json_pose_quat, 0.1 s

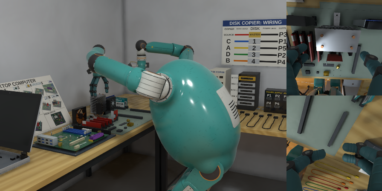R 384 -355 181, 0 1 -100, 40 -91 -1, 30, tips 0 -24 130, 12 23 131, -12 23 131. L 536 -110 164, -1 1 -100, -10 -99 -1, 108, tips 0 63 146, 12 -62 146, -12 -62 146. Base. Camera -416 1470 500, 39 -90 -19, -92 -40 -1
{"right": {"position": [0.384, -0.355, 0.181], "rotation": [0.004, -0.978, -0.206, 0.000], "gripper": 0.030, "thumb": [0.000, -0.024, 0.130], "index": [0.012, 0.023, 0.131], "middle": [-0.012, 0.023, 0.131]}, "left": {"position": [0.536, -0.110, 0.164], "rotation": [0.004, -0.999, 0.050, 0.006], "gripper": 0.108, "thumb": [0.000, 0.063, 0.146], "index": [0.012, -0.062, 0.146], "middle": [-0.012, -0.062, 0.146]}, "base": [0.000, 0.000, 0.000]}

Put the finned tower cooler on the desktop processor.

{"right": {"position": [0.385, -0.362, 0.182], "rotation": [-0.002, -0.976, -0.218, 0.001], "thumb": [0.000, -0.025, 0.130]}, "left": {"position": [0.538, -0.114, 0.162]}}
